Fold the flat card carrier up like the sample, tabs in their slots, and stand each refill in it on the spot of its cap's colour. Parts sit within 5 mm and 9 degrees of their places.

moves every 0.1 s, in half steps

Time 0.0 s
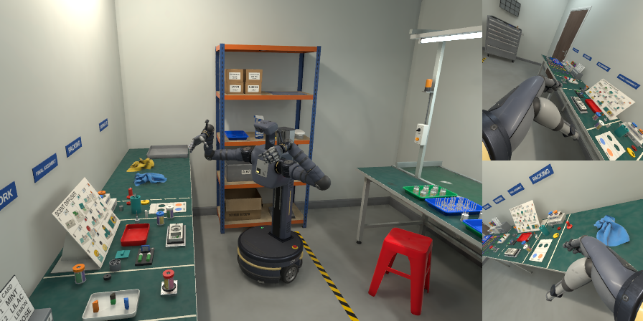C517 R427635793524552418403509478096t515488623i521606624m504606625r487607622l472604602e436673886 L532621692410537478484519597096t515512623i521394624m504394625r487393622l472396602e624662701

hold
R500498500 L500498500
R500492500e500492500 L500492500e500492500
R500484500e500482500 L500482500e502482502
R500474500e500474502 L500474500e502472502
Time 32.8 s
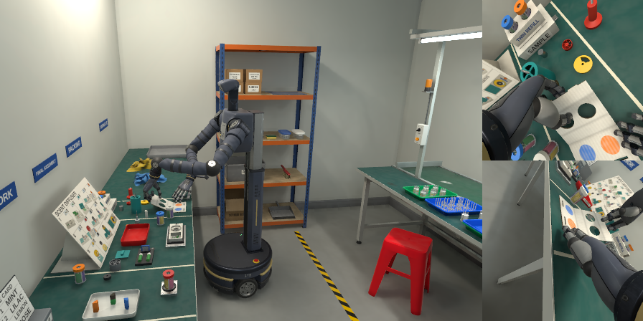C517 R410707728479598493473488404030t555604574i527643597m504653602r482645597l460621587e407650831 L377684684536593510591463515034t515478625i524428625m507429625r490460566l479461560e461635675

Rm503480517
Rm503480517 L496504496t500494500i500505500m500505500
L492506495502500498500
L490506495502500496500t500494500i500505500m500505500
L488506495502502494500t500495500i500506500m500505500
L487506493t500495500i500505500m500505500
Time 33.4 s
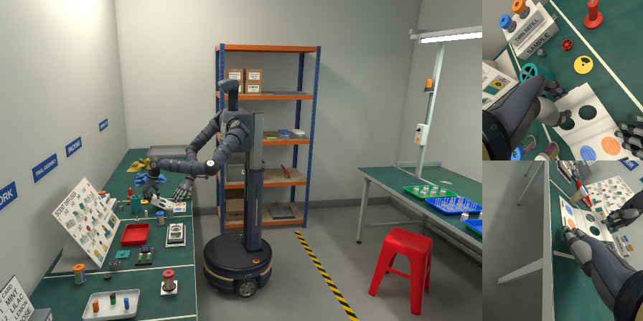C517 R410707728479598493473488404030t555604574i527643597m504653602r482645597l460622587e407650831 L375685683539592510591460514021t515471625i524434626m507435625r490460566l479461560e458634676

Ri508486512 L487506493500500496500t500495500i500506500m500505500
L488506495500500494500t500495500i500506500m500505500
L488504495502500494500t500495500i500506500m500505500
L492506495t500495500i500506500m500505500
Lt500495500i500506500m500506500
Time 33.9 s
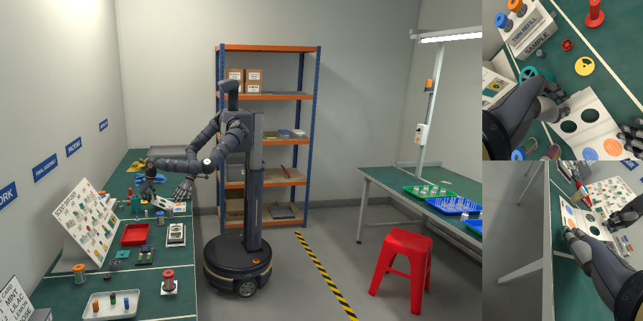C517 R410707728479598493473488404030t555604574i527643597m504653602r482645597l460622587e407650831 L373685683542590511589456514006t515464625i524443626m507443626r490460566l479461560e454633679

L496504496t500499500i500502500m500506500
Lt500495498i499504498m500502499
Rm503480517 Lt502482493i498509496m499506496r500500498l500500498
Rl500502497 Lt503470487i497514494m499511493r500500497
Ri508487513 Lt504467484i496516493m498514492r500500497l501500497
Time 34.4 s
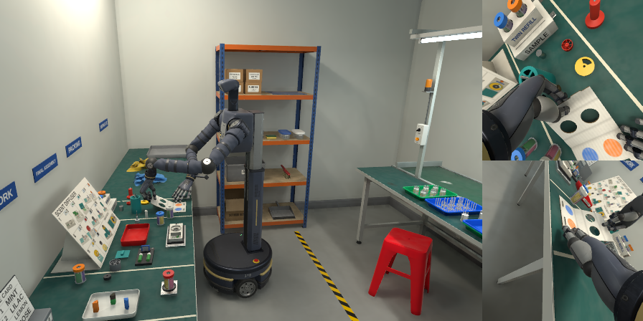C517 R410707728479598493473488404030t555604574i527643597m504653602r482645597l460622587e407650831 L373685683542590511589456514000t515461624i524446625m507446625r490460565l479461558e453633679

Lr500500497
Lm499514492r500500497l501499497
Lr500500497
Ri508486512 L497506492500500504500i499516493r500500497l500500498
L497508492499500512500r500499497l500500498
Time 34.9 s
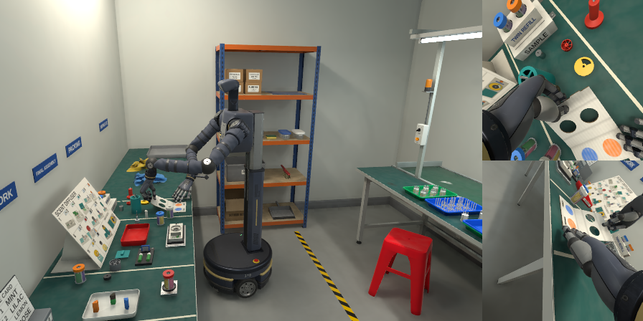C517 R410707728479598493473488404030t555604574i527644597m504654602r482645597l461622587e407650831 L373685683542590511589457514000t514460624i522446625m504447625r490460560l479460554e454633679

Ri508487512 L502512494495500520500
Ri507486512 L506518496494500531500r500499498l500499498
L508520497497500534500
L512520499497500536500
Rm503479517 L514518499495500536500t503470485r500499499l500499499
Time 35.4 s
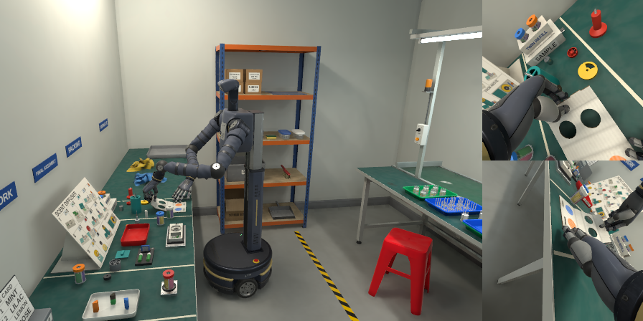C517 R410707728479598493473488404030t555604574i527643596m504654602r482645597l461622587e407650831 L373688683515599506597484516000t515459624i526446625m504446625r490459557l478459552e469639674

L516516499495500536500
Ri507486513 L518518499495500534500
Rm503478518 L518518501495502534500i494517492m500515491r499499499
L518518501495502534500
L516520501495500536500
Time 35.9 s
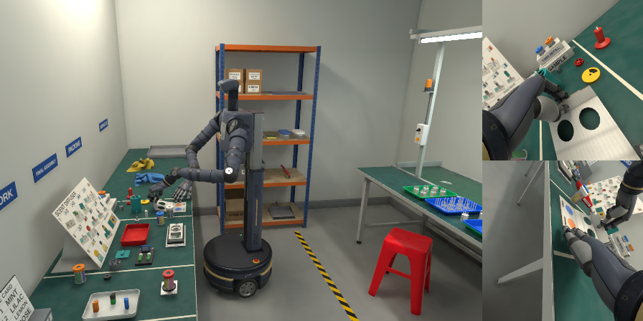C517 R410707728479598493473488404030t555604574i527644597m504653602r482645597l461622587e407650831 L376689683481598500597519516000t516458624i526446625m509446625r490458556l478458551e488644672

Rm503478519 L516520501495500536500t502472486m496514492r500499499
L516520501495502534500
L514520503495502534500
Rm503479518 L514520503497500534500
L514522501497500534500
